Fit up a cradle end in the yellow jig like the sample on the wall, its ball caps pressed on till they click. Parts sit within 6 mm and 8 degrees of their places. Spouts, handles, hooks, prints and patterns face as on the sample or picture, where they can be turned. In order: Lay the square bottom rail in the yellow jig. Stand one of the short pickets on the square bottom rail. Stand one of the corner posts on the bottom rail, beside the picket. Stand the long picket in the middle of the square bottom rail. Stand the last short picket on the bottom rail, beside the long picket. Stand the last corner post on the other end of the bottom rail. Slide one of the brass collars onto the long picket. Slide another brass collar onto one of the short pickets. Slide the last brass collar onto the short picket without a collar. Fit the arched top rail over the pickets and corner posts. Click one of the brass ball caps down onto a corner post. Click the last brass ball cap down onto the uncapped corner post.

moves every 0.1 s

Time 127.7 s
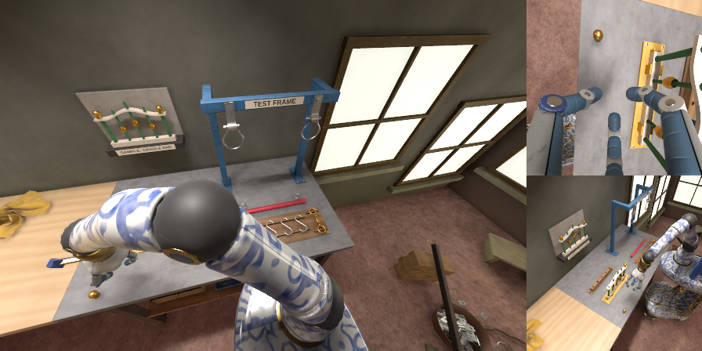C545 R386646295464593507516499599038t500473646i523513647m477514647e484548283

R460528482500493499500
R460530483500493500500
R461530485499494500500
R465529487499495500500
R476527491
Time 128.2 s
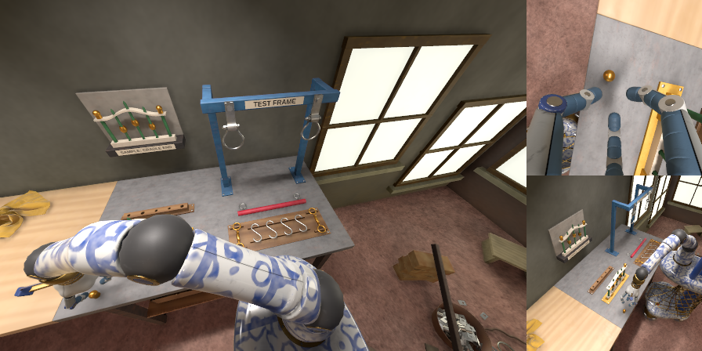C545 R365660286467594502505500600038t500473646i523513647m477514647e465567282

R487521495500498501500
R496511499
R500505501
hold
hold
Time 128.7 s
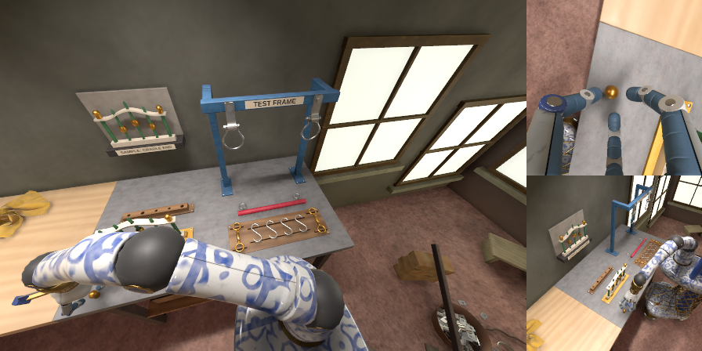C545 R361666284466594502503499600038t500473646i523513647m477514647e461573281

hold
hold
R502500502
hold
R502500502
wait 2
R500506501
R498511501t500502501i499499500m501499500
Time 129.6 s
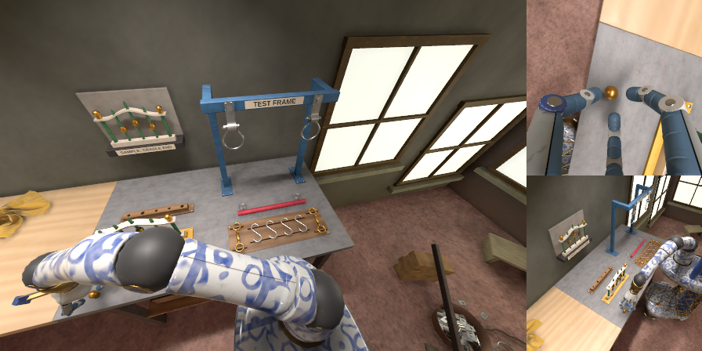C545 R360667284466594502504499600038t500473646i523513647m477514647e461573281

R498516501t500502499i496498498m505497498
R500519501t500501500i499499500m501499500
R501518501
R501514502
R502508502
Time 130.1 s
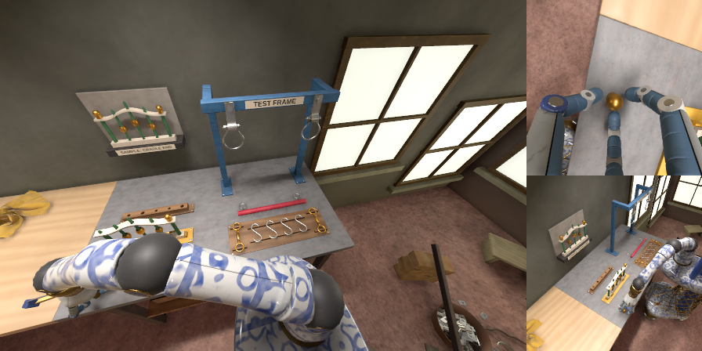C545 R360675283466594502504499600035t500474646i522512647m478512647e458578281

hold
R502501502
hold
Rt500502500i497499500m503498500
Rt500504500i495498500m505497500
Rt500504500
Rt500504500i496497500m505497500
